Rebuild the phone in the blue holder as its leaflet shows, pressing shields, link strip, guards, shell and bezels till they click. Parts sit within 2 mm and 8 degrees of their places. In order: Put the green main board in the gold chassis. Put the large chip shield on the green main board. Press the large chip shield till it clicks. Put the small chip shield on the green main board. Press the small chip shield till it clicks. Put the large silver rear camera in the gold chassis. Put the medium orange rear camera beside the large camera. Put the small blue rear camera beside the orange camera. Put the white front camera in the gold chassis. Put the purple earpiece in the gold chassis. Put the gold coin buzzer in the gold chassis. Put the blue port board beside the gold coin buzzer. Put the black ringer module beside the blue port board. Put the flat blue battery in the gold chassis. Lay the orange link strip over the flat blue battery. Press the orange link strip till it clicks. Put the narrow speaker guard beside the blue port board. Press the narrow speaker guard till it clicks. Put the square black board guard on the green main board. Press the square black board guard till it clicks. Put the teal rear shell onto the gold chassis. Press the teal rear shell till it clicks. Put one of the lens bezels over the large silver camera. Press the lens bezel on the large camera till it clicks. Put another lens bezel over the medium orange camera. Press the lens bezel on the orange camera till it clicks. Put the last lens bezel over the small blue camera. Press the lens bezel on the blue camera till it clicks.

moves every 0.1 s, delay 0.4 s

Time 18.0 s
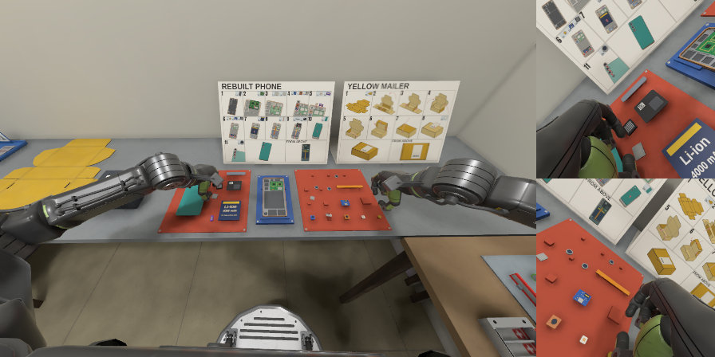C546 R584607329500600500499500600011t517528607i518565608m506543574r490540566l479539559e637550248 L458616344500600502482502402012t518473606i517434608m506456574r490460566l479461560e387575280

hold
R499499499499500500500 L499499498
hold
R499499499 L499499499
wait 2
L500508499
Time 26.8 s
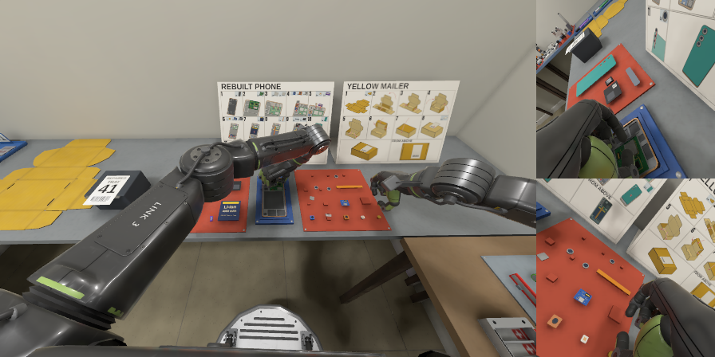C546 R583608328500600499499501600011t517528607i518565608m506543574r490540566l479539559e636549248 L508619355497600500600503501002t518466607i519442608m506456574r490460566l478461560e475561310

Lt500497500
L499501499t500496500
L499504499t500495499
L499507499t500499499i501502499
L499507499t500497497i501504497m500500499r500499499l501500499
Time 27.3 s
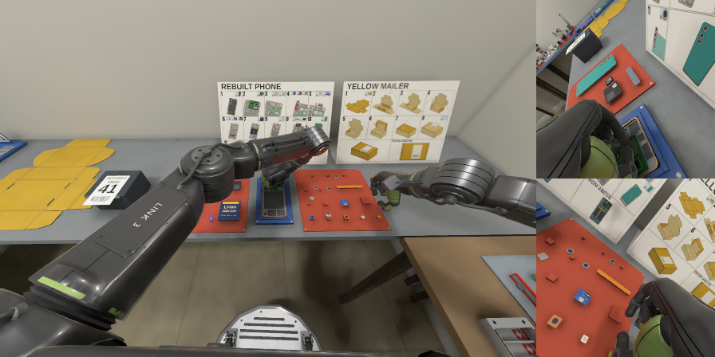C546 R583608328500600499499501600011t517528607i518565608m506543574r490540566l479539559e636549248 L508620355496600499600504501000t518462607i519448608m506456574r490460566l478461560e475562310

L499509499t501494496i502507496m500500497r500500497l501500497
L499509499t501493497i501508496
L499509499m500500497r500500497
Lm500500497r500500497l501500498
Li499506498m500500497r500500497l501499498
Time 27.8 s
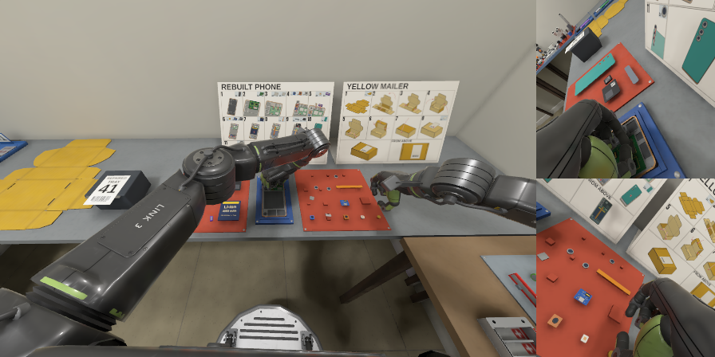C546 R584608329500600499499501600011t517528607i518565608m506543574r490540566l479539559e636549249 L508621355496600500600504501000t518460605i520449607m506456574r490460565l479461559e476563310

Lm500500497r500500497l500500498
Lm500500497r500500497l500500498
Lm500500497l500500498
Lm500500497r500499497l500499498
Lm500500497l500499498
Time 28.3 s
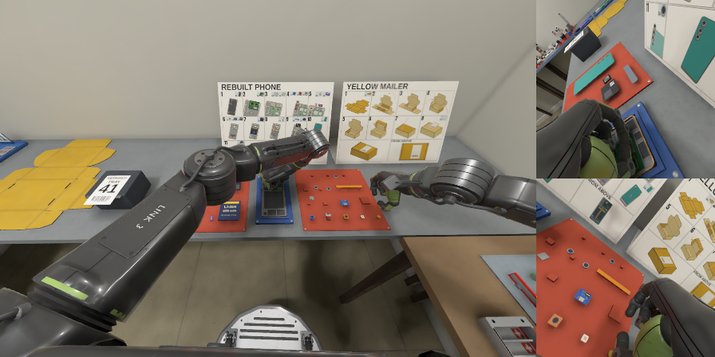C546 R583608329500600499499501600011t517528607i518565608m506543574r490540566l479539559e636549249 L508622356496600501600504501000t517460604i521450606m506456568r490460560l479460555e476563310

hold
Lm500499498r499499499l500499499
Ll500499499
Lr500498499
hold
Lr500498499
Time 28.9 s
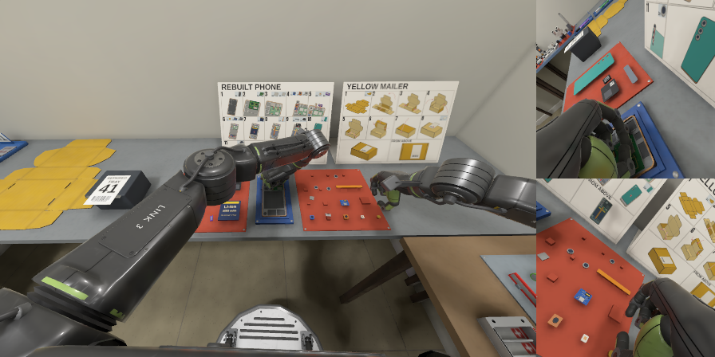C546 R583608329500600499499501600011t517528607i518565608m506543574r490540566l479539559e636549249 L508622356496600501600504501000t517460604i521450606m506456563r490459557l478459552e476563310

hold
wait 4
R493501502500508500500 L499503499e501498499
R485502505500516500500 L499497499t501497499i499503499m500500502r500501502l500501501
R478503507500524499500 L499493499t501505502i498494501m500501506r500504503l501501504
R473504507500531499500 L496489498500501500500t500512501i497485501m500503508r500502508l501502507
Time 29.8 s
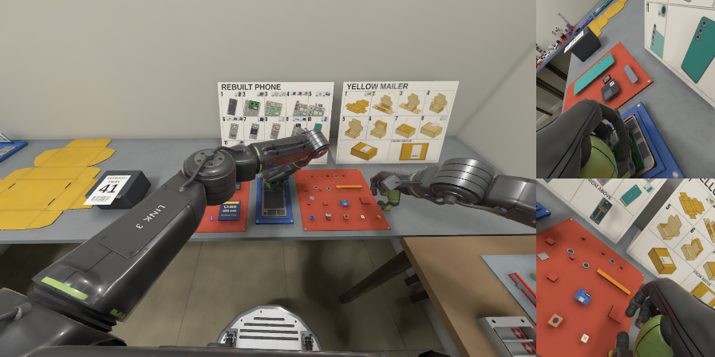C546 R583608329499600499501501600011t517528607i518565608m506543574r490540566l479539559e636549249 L508622356496600501600504501000t517459604i521450606m506455563r490457556l478458551e476563310

R471505507500533499500 L486487494500507500500t500513502i498484501m500501508r500502508l500501504
R472504507500533499500 L475487490500515499500i498488501m500500506e456485514
R474504506500530499500e463494551 L465489487500520499500t500504500r500500502l500500502e443480512
R477503505500527499500e464496542 L459493484499524500500r500500502e440481507
R479503505500527499500e465500536 L457495482499526500500e438483502
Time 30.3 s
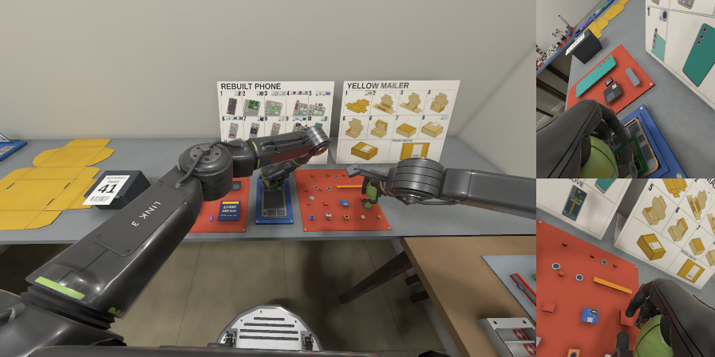C546 R572610332500600499543501590011t517528607i518565608m506543574r490540566l479539559e626544272 L506618354496600500600504496006t517469607i518438607m506458571r490460563l479460557e470559312

R476505506500530500500e459502536 L451496479499530500500l500500501e430484494
R473505507501532500500e451493535 L446493478499533500500e424483485
R471505507501533499500e445486532 L442492477498534500500e420484475
R471504508501534498500e445487526 L442491476498534499500l501501501e418486463
R472503508501534499500e447491520 L443491476499534499500e418490450
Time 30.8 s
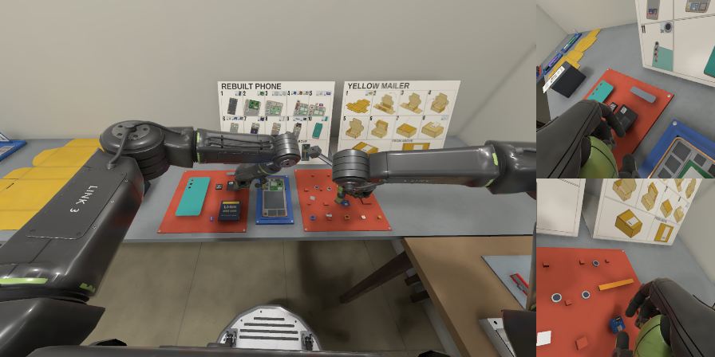C546 R560612335501600499584500555011t517528607i518565608m506543574r490540566l479539559e606543295 L484614346497600501588503453013t517473607i517433608m506457574r490460566l478460559e436549314

R474503507501532500500e455499515 L444490477499534499500e420496436
R480502505501525500500e468506510 L447490478499533500500e426503424
R486504503500518500500 L450491479499531500500e440510417
R494503501500510500500 L458493482499526500500
R499500500 L467494486500520499500
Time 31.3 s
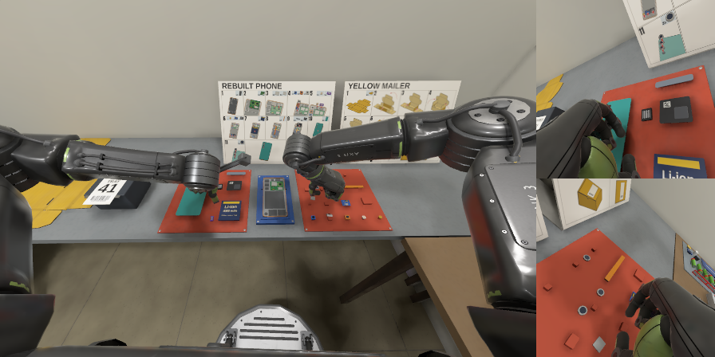C546 R545615340503600500600497491011t517528607i518565608m506543574r490540566l479539559e580538308 L452610333499600500537500407013t517473607i517433608m506457574r490460566l479461560e394543291

R501500500 L482496492500511500500
hold
hold
L501499500500500500500
L500499499
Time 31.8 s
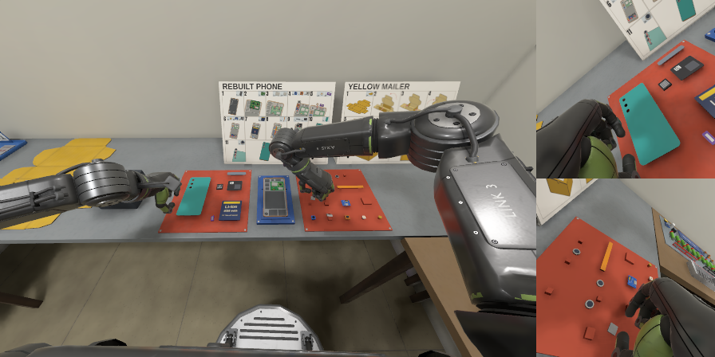C546 R542616341503600499598497479011t517528607i518565608m506543574r490540566l479539559e574541310 L435607326500600500502500400013t517473607i517433608m506457574r490460566l479461560e373550256

hold
hold
hold
R502499500 L502499499
R503499500
